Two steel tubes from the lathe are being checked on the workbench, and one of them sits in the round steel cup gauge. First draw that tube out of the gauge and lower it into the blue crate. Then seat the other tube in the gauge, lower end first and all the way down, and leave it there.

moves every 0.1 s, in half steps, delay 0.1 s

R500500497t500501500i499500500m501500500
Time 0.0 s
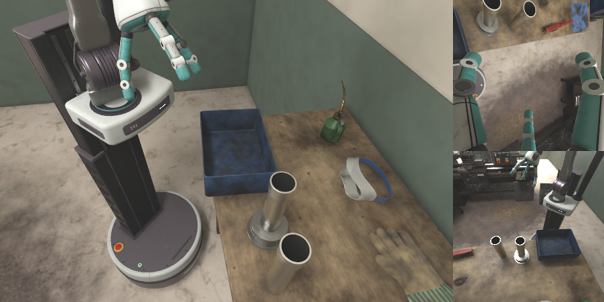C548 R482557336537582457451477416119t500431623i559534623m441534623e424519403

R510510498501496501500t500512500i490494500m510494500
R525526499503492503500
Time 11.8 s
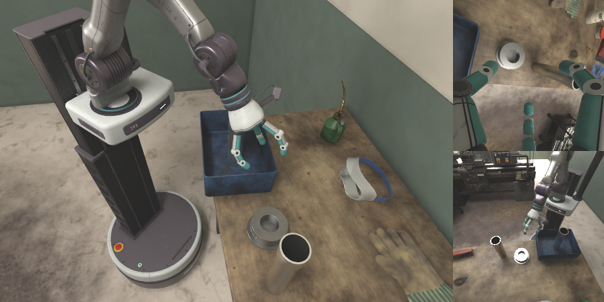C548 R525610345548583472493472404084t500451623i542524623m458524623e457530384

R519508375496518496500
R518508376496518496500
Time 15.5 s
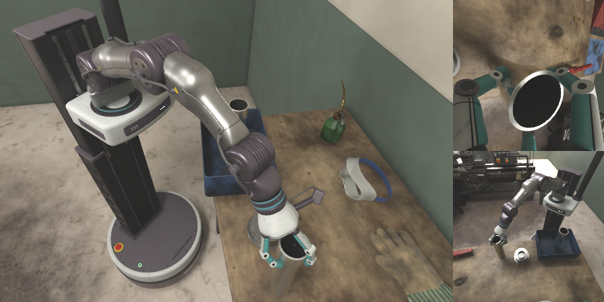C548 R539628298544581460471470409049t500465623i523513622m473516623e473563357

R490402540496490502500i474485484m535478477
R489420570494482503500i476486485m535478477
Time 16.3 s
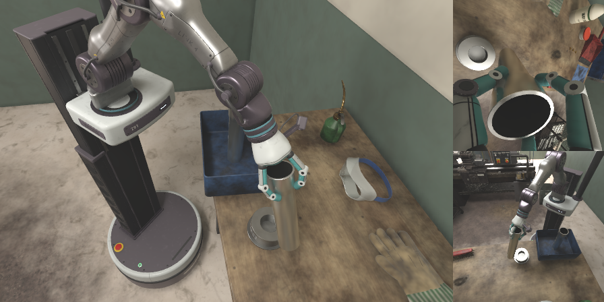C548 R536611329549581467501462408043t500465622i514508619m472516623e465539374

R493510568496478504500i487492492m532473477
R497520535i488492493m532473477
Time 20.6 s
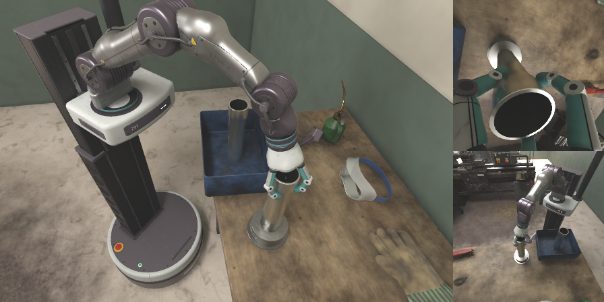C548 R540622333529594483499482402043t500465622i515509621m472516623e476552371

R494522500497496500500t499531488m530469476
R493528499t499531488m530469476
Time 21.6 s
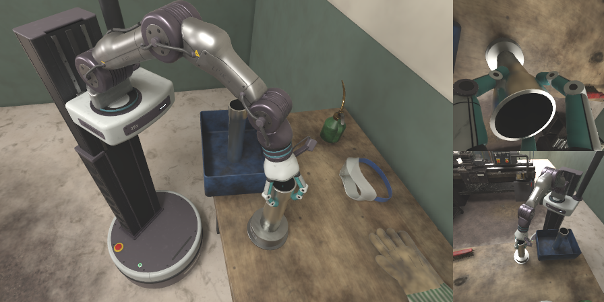C548 R540631333529594482501481402043t500465622i515509621m472516623e477554370

R494500497t499531488m530469476
R494506497500500500500t499517496i498499499m518481491
Rt500501500i500500501m501500500
Rt500498500i502501500m498501500
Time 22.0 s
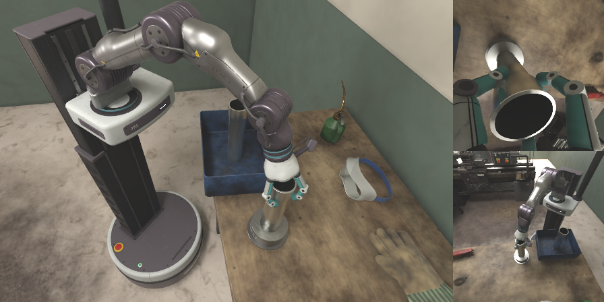C548 R540631333529594482501481402044t500465622i515509621m472516623e477555370

Rt500496500i504502500m497502500
Rt500490500i516509501m492505500
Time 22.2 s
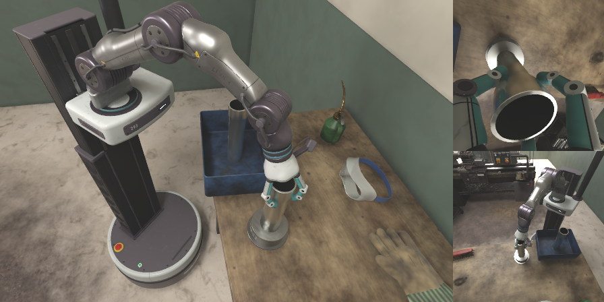C548 R540631333529594482501481402048t500463622i517510621m470518623e478555370

Rt500486500i521512501m489506500
Rt500490500i518510501m493504500
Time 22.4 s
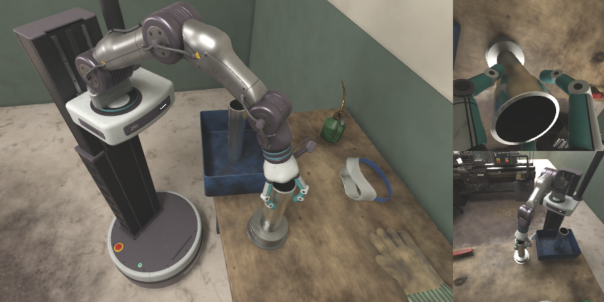C548 R540632333529594482501481402054t500460622i520512622m468519623e478555370

Rt500500501
hold
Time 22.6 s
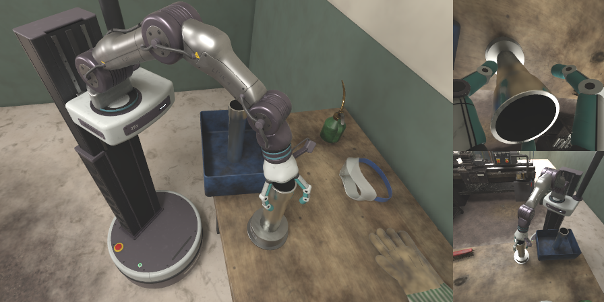C548 R540632333529594482501481402077t500451622i535520623m461523623e478555370

hold
R496486499t500490500i512507500m490506500
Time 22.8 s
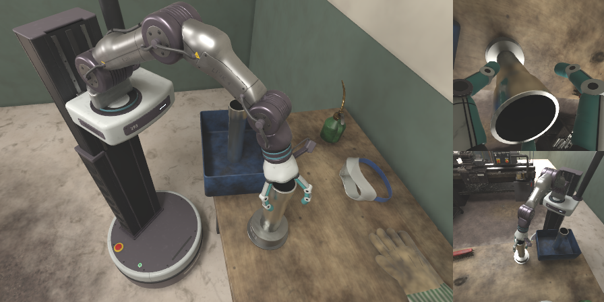C548 R540632333529594482501481402076t500454623i538522623m461523623e478555370

R496466499i511507501
R496442499
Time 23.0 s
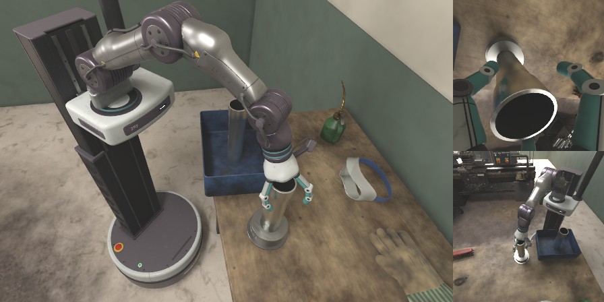C548 R540631333529594482501481402081t500452623i540523623m459524623e477555370

R497424500
R492412503498500496500
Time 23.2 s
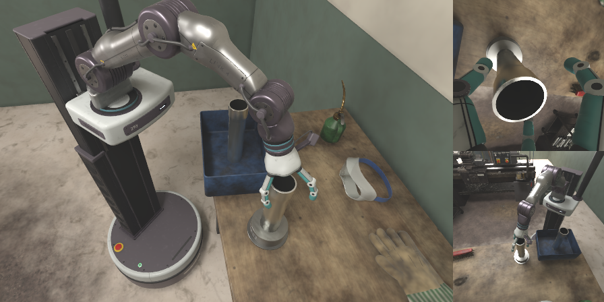C548 R540624333529594482501481402098t500444623i548528624m452528623e476553371

R482412508494500489500
R469424515488500481500
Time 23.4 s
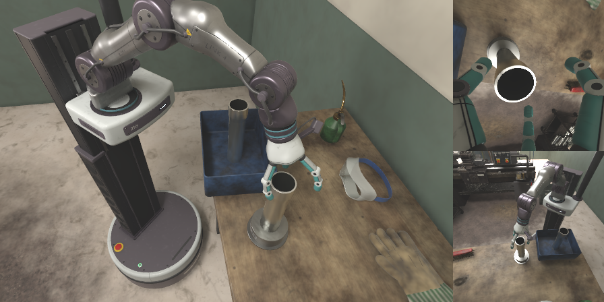C548 R539615334531593481501480402099t500444623i549528624m451528623e474549372

R460440522484500474500
R457456525482500472500
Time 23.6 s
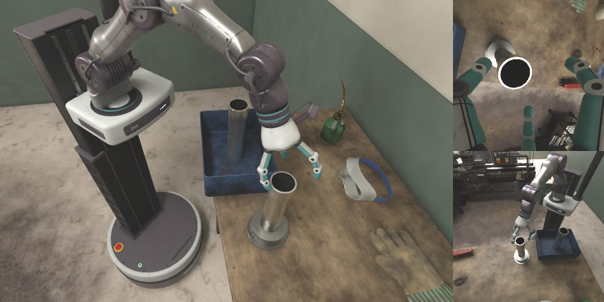C548 R536608335538590477499475403100t500444623i549528624m451528623e469542375

R461468521485500475500
R472478515490500482500
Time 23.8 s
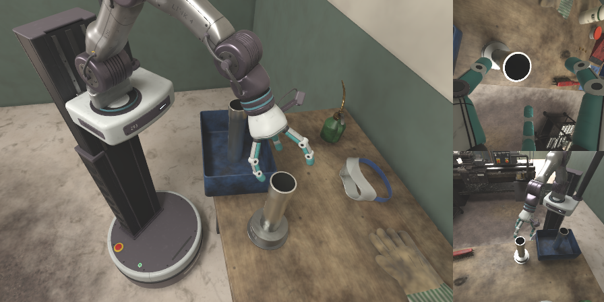C548 R533604337545585473497471404100t500444623i549528624m451528623e462534380

R485490505
hold
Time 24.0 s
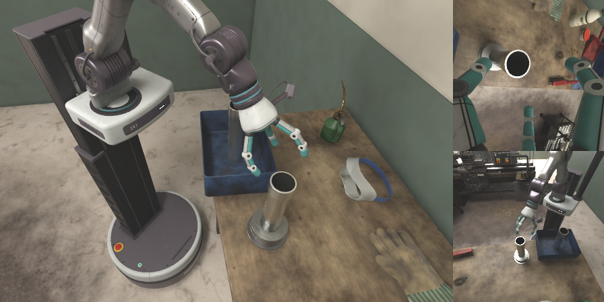C548 R530601339551580469494467406100t500444623i549528624m451528623e457531383

hold
hold
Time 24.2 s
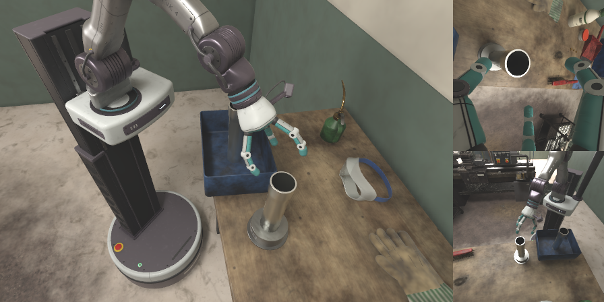C548 R530601339551580469494467406100t500444623i549528624m451528623e456530383

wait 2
R497498500
hold
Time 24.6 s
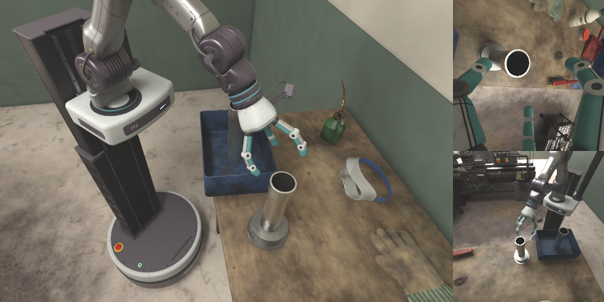C548 R530601339551580469494467406100t500444623i549528624m451528623e456530383

R497500500
hold
hold
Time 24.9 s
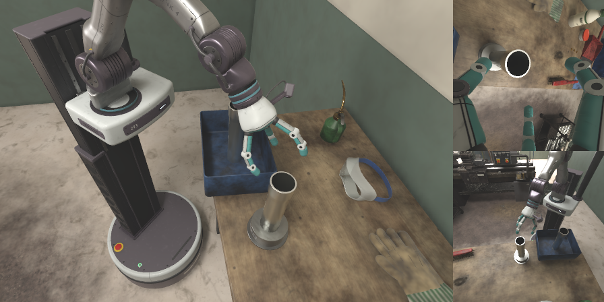C548 R530601339551580469494467406100t500444623i549528624m451528623e456530383

hold
hold
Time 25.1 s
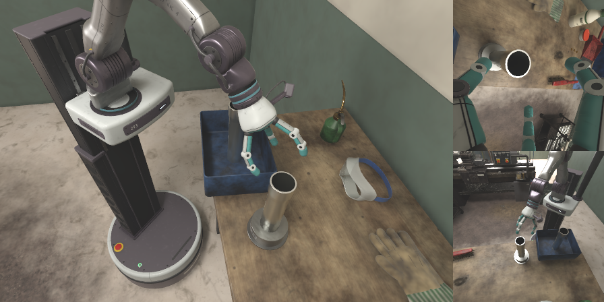C548 R530602339551580469494467406100t500444623i549528624m451528623e456530383

hold
hold
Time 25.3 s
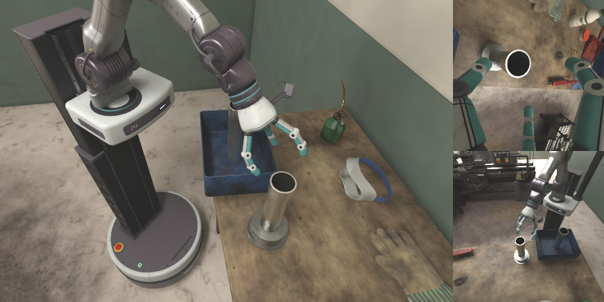C548 R530602339551580469494467406100t500444623i549528624m451528623e456530383

hold
hold
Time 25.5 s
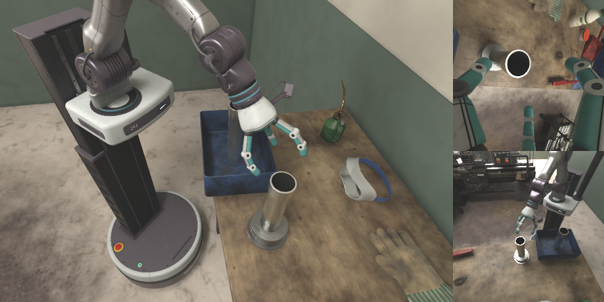C548 R530602339551580469494467406100t500444623i549528624m451528623e456530383

hold
hold
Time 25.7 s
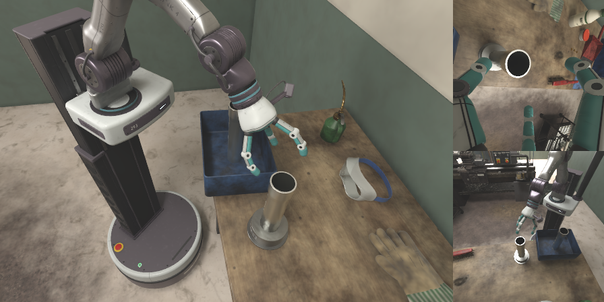C548 R530602339551580469494467406100t500444623i549528624m451528623e456530383

done
